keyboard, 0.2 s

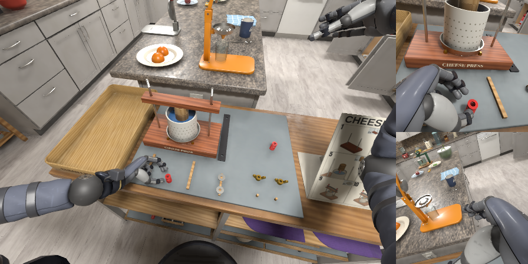R 292 157 450, -67 58 46, 57 0 82, 96, tips 15 -12 123, 21 106 124, 4 106 125, -13 107 122, -28 104 102. L -123 542 255, 71 71 -2, -4 0 -100, 25, tips 16 -29 123, 23 -69 125, 7 -70 125, -10 -40 65, -21 -39 59. Base. Head 2 51. Camera 597, 0 77 63, 100 0 0

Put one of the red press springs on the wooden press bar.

L> d9 f9 s1 z9 thumb -1 7 1 index 1 -2 0 middle 0 -2 1 ring 0 0 1
